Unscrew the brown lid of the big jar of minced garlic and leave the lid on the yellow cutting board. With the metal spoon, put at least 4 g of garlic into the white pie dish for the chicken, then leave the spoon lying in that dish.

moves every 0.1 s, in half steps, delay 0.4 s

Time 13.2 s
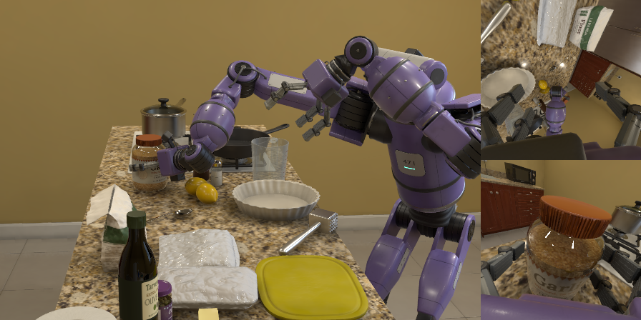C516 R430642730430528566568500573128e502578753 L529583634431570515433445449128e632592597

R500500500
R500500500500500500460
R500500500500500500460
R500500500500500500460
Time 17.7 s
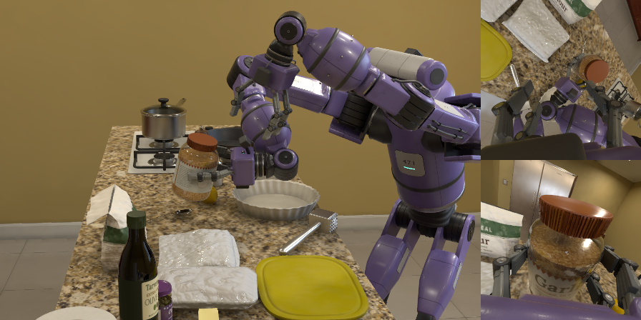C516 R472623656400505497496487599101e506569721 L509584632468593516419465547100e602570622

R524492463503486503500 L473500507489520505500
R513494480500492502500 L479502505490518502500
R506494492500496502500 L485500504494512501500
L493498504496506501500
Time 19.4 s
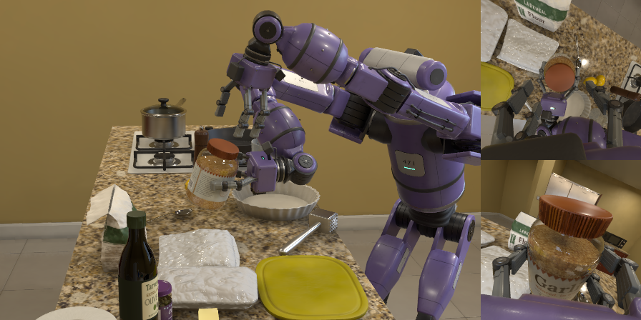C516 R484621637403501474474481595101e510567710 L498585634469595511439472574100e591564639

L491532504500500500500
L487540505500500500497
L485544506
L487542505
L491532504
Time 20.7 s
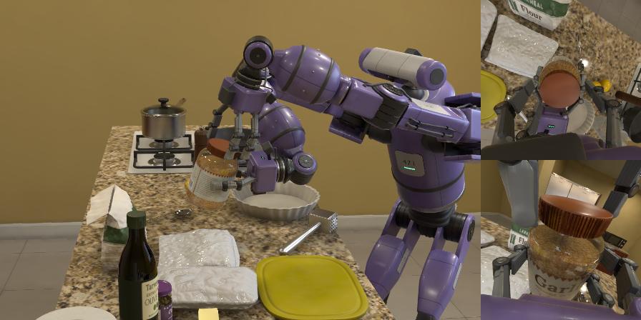C516 R484621637403501474474481595101e510567710 L493600636469594511439471574097e590573636

hold
L500500502500500500460
L500500502500500500460
L502500501500502500490
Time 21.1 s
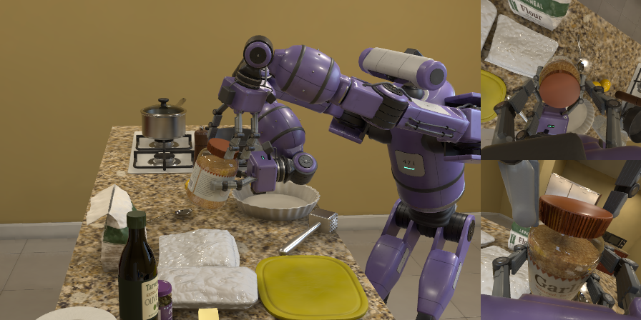C516 R484621637403501474474481595101e510567710 L493600636469594511439471574095e590573636

L502498501500502500490
L502500501500500500490
hold
hold
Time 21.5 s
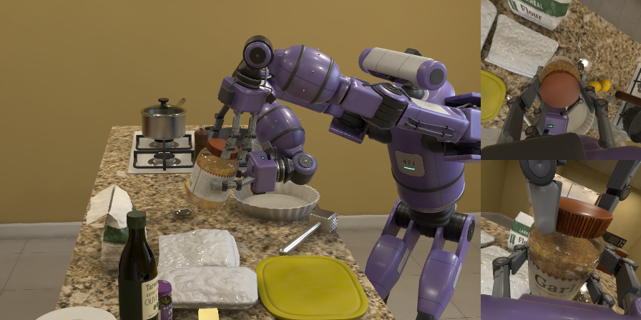C516 R484621637403501474474481595101e510567710 L492600636469594511439471574073e590573637

hold
hold
hold
L500498502504490499500
L500496502508478498500
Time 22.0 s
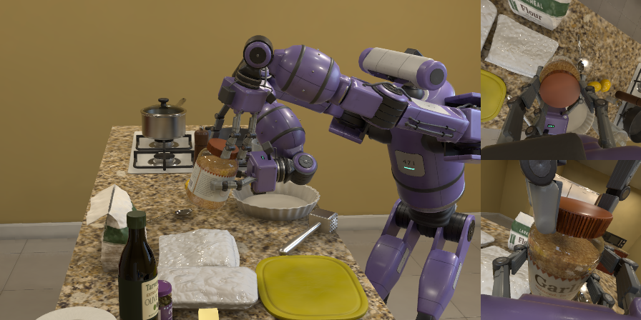C516 R484621637403501474474481595101e510567710 L493600636469594511439471574073e590573637

L500494502512468497500
L500494502515458496500
L500494500519442495500
L500494498525428494500
L500494498529412493500
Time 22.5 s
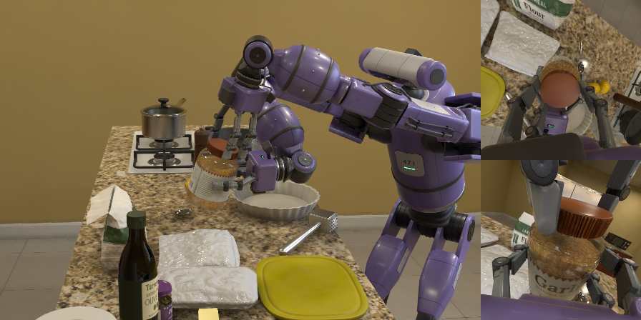C516 R484621637405502470470480593102e510566712 L493600636469595511434471569073e590573637

L500496498532404490500
L501496498532406490500
L502496500530408490500
L502496500530408490500
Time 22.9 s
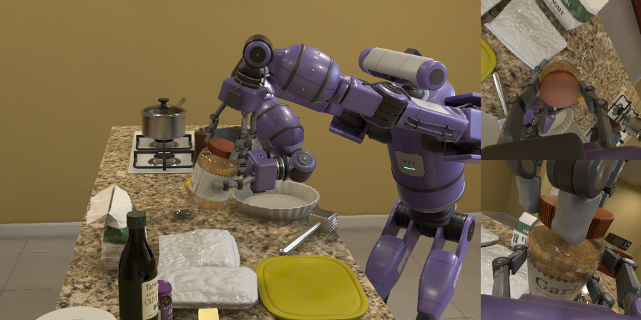C516 R484620637404502471471480594101e510566712 L493599636469595511411467532073e590573637

L502496500531408492500
L504496499531408492500
L504496499533408492500
L504496501533408492500e495508497
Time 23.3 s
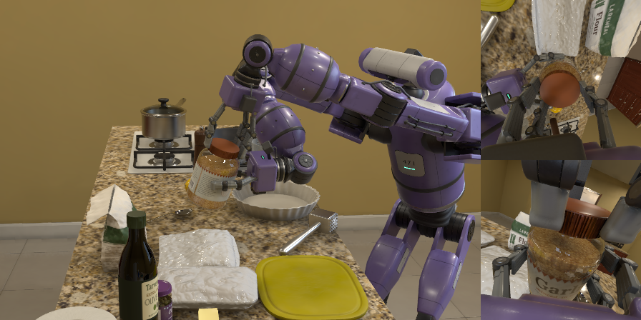C516 R484620637403501474474481595101e510567710 L492599635469595510413477457073e589572638

L503496503533408492500
L503496503533410492500
L502494501531410492500
L503496503533408492500
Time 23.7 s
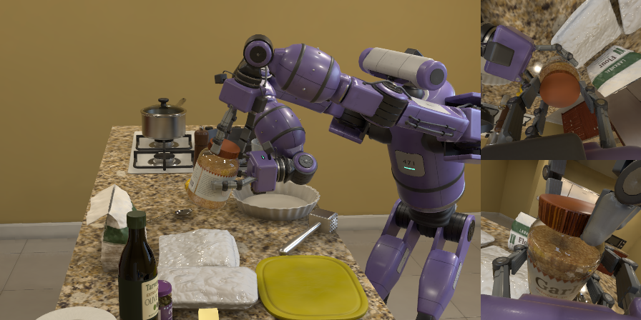C516 R484620637403500474474480595101e510567710 L493599635469595510463498407073e590572637

L503496503533408492500
L503496503533410492500
L503496503531410492500
L501496504531408494500
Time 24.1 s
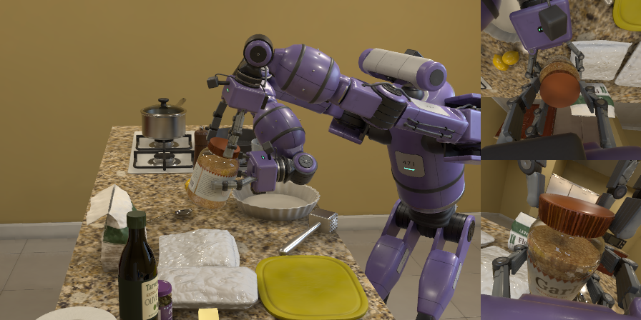C516 R484620637404500474474481595101e510567710 L493599635470595510533520408073e589573637

L501496506531408494500
L501494504531408494500
L499494504531408492500
L499494504531410492500
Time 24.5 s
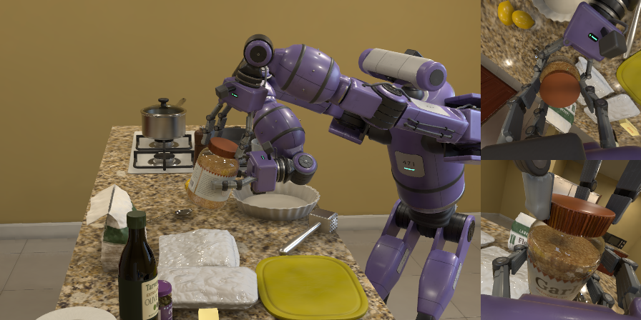C516 R484620637404500474474481595101e510567710 L494599635470595510586531459073e589573637

L499494504531410494500
L501494504531408494500
L500494502529412493500
L499494502522434496500
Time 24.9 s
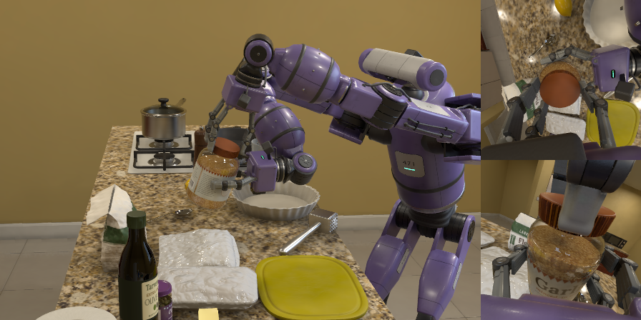C516 R484620637404500474474481595101e510567710 L494599636470595510591525532073e589573637

L500496502514458497500
L500496502508478498500
hold
hold
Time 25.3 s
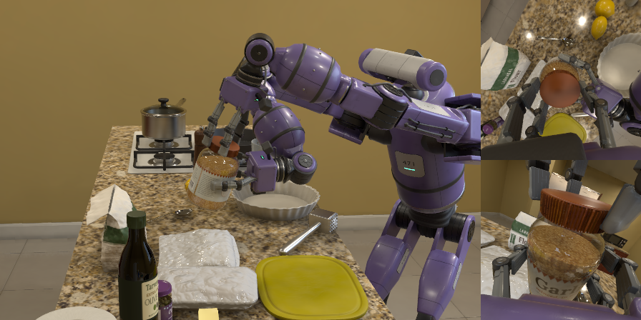C516 R484621637403501474474481595101e510567710 L494598636469595511551507586073e590573637

L502494500
L506486499
L513474495498502500500
L519468487496502501500e506492492
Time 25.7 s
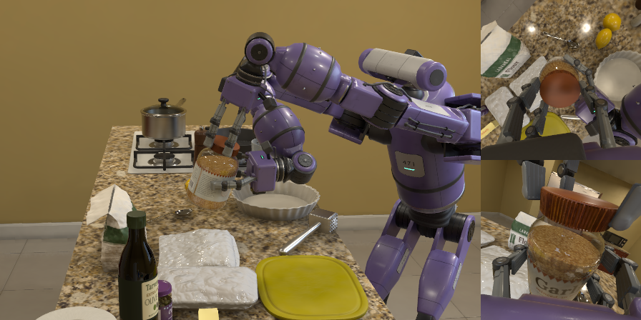C516 R484621637403502474474481595101e510567710 L494598636469594511538502592073e590573637

R500494506500502502500 L532468471490502501500
R491494515500504500500 L544474456485504498500
R481496530498508499500 L559482439478504495500
R472494544495514497500 L565490432476506496500
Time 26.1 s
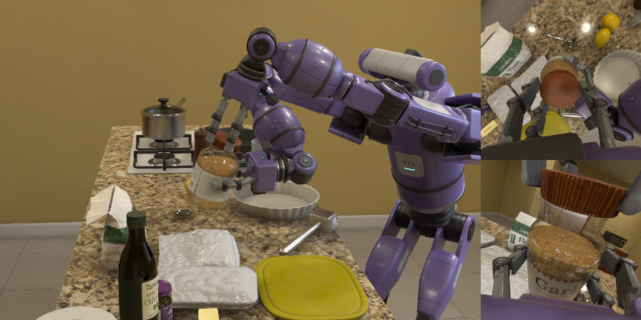C516 R484621637403501474474481595101e510567710 L495594635469595510539502592073e590572637

R462494561495520497500e489498536 L565504430478506495500
R454492572495522497500e490496542 L561522433483506492500
R451494575495524495500e488500549 L555546440493506489500
R452496576495526495500e488504549 L551566448499506488500
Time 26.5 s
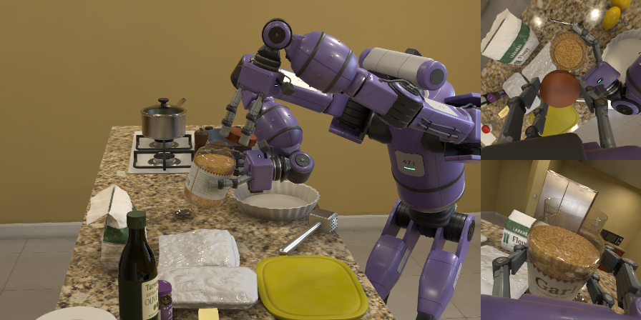C516 R481621642402502479479482596101e509567712 L506589624470595498541515590073e596571628

R452494576493524496500e490504550 L545576451503506487500
R452494576493524496500e491500554 L546580453505506486500e532536465
R453494576495524495500e494502549 L544580456505506486500e538528470
R453494576495524497500e494506549 L546580453505504488500
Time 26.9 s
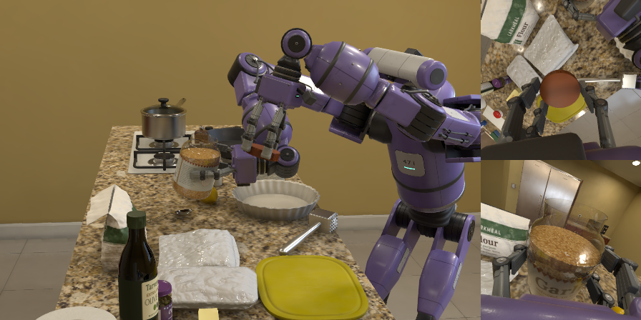C516 R470620658400505496495487599101e506567722 L518596609475596490547521586073e607575616

R453494574495524497500e495506547 L546582453505504488500
R453496574495524495500e497504546 L546582453505506488500
R455498575493524496500e499506544 L544580454505506486500
R457500575493526496500e500506539 L542578454505504486500
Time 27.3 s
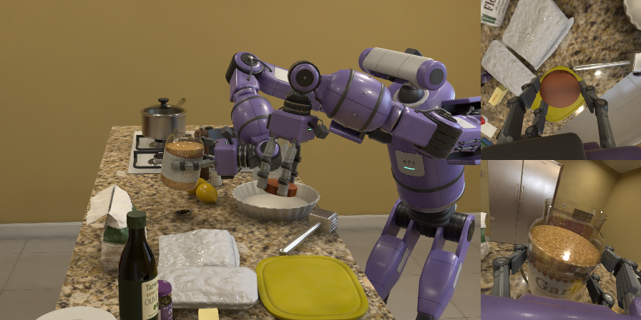C516 R458620677402509516516492598101e504569736 L529617597486599494553512584073e617586606

R459508574495526495500e500506531 L536578464503504489500
R463514573495526495500 L529574470502504493500
R466522575493526496500 L520564480
R468524574493526496500 L510554491500500498500
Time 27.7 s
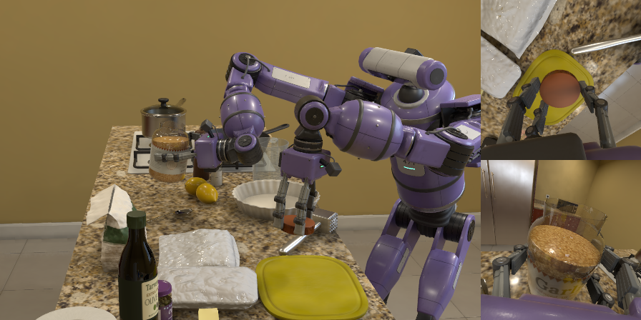C516 R448621692406513532532495595101e504570744 L538633588495600499557504582073e621593603

R468526576495526495500 L506540499
R468526574494526493500 L502528501
R470526570492524494500 L502516500
R476528560493522496500e499506504 L502506500
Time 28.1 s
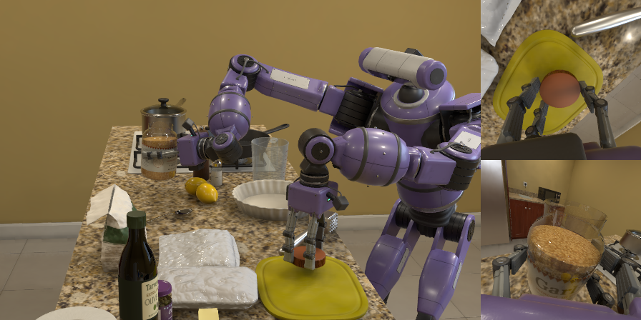C516 R439626709416519550551498586101e503572750 L543649582499600500559500581073e625601601

R484530541497516497500e498504492
R489530523498508499500
R496528509498504500500
R502524501
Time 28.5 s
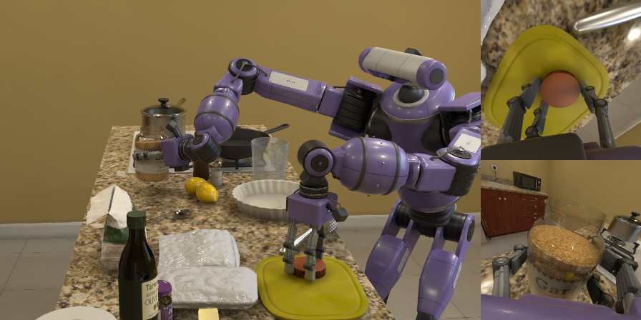C516 R432633725428526564567500574101e503575754 L543654582500600500559500581073e625604600

R503514497
R503506497
hold
R501502498500500498527 L502506500500500500523
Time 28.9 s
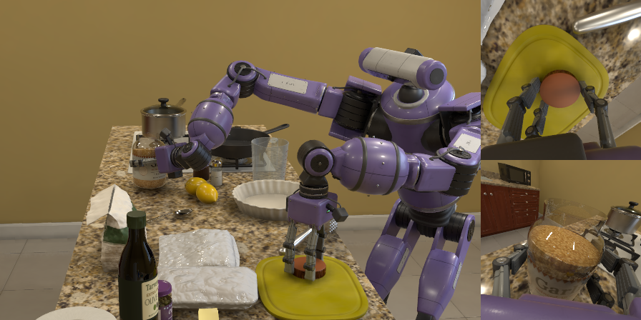C516 R430641731433527569572500570101e502577752 L543654582500600500559500581073e625604601

hold
hold
hold
L500504500
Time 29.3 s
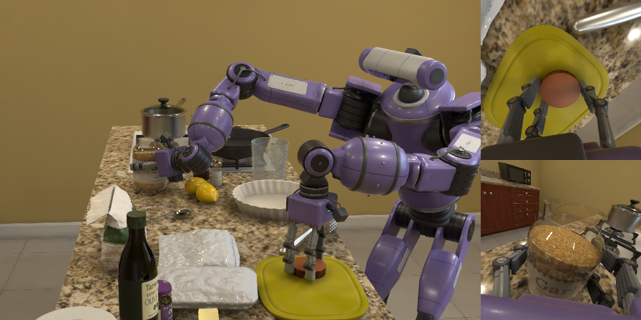C516 R430642731433527569572500570101e502578751 L543654582500600500559500581073e625604601

hold
hold
hold
hold
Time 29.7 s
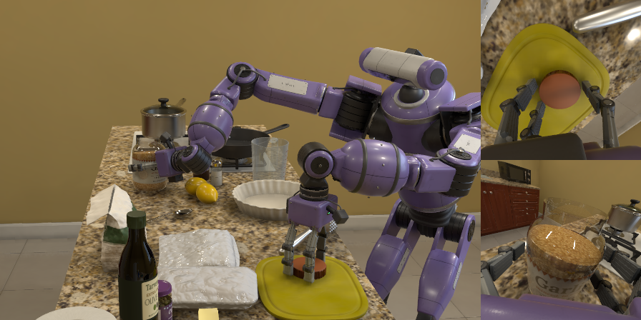C516 R430643730433528569572500570128e502578751 L544655582500600501559499581095e625604601

hold
hold
hold
R498502500 L498500499
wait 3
R507496494 L500490500
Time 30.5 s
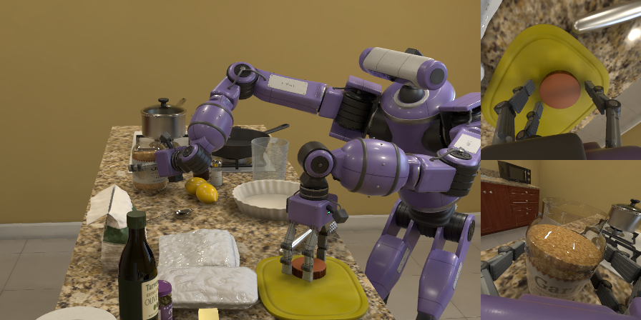C516 R430643730433528569572500570128e502578751 L543655582500600500559500581096e625604601

R512490489 L500478500
R521484478 L502460501499500502500
R530476472 L507446504497500503500
R536464464498500499500 L515436511494500508500
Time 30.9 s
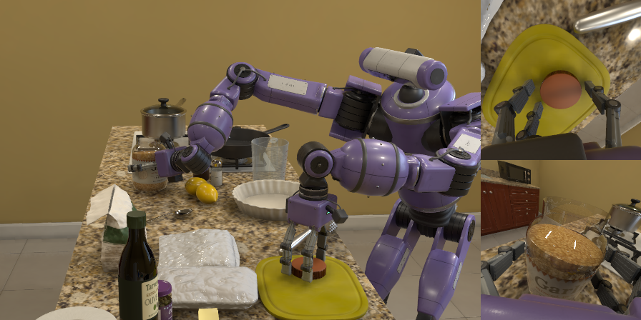C516 R430643730433528569572500570128e502579751 L543655582500600501559500581096e625604601

R541454458495500495500 L521432517492500510500
R542442456492500492500e508470500 L523440519490500511500
R539440453488498486500 L523454519490500511500
R529452443489494482500 L528466522492500510500
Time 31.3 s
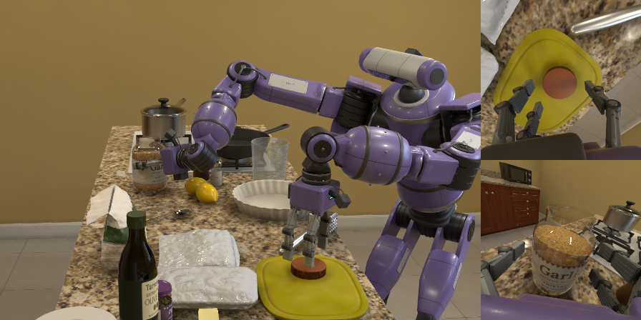C516 R435638725433528569571500570128e502577750 L544645583498600498559503581096e626600600

R518470433491490480460 L534468528494500510500
R502498419492486477460 L545462538492500510500
R491518409494480475460 L555452546490500511500
R486530405495476474500 L558450549490502511500
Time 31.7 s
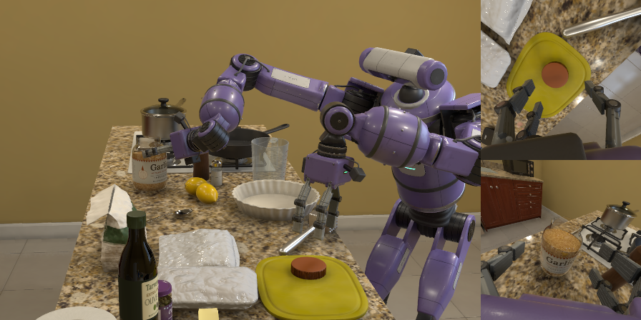C516 R444626714434539565570499571128e504572750 L549632587489599491558514580096e636596596

R483536401495474474500e501502440 L558452549492502510500
R483538401495474474460e503504439 L545462538494500508500
R483536403494474475460e504508443 L531474525497500505500
R484534413493472473460 L516488513500500502500
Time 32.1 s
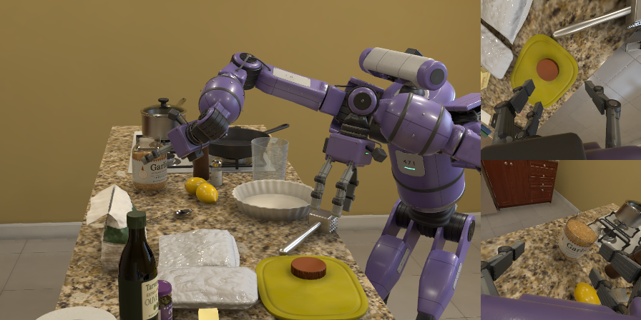C516 R444626696436554554560491580127e504569742 L560623596480596483556526579096e649594593

R487528427495472472467 L503496505
R491520449495472474500
R495514466496472476500 L500500500500500500500
R497508480496474476500
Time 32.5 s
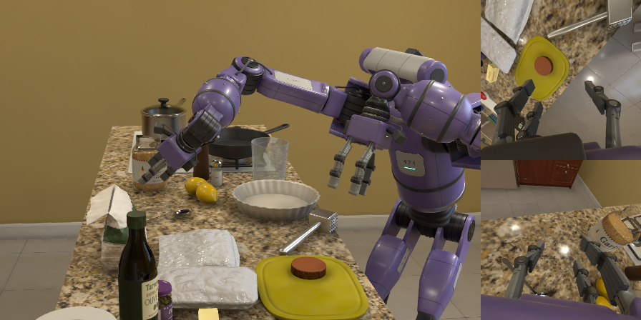C516 R441634674439569540541483590065e504571728 L569615604473594478554533577096e659590592

R498506486495474474500
R500504485495472474500
R500504485495472474500 L498500500
R501504487495474474500
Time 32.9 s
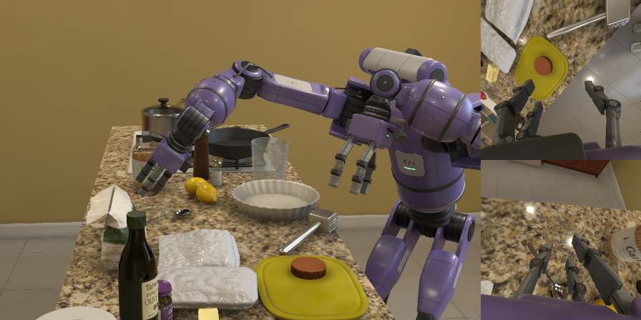C516 R439638663448581527518480596035e504573723 L570615604473594478554533577096e660590592

R501506487496474476500
R503506487498474476500
R502504485498474476500
R502506485497474474500
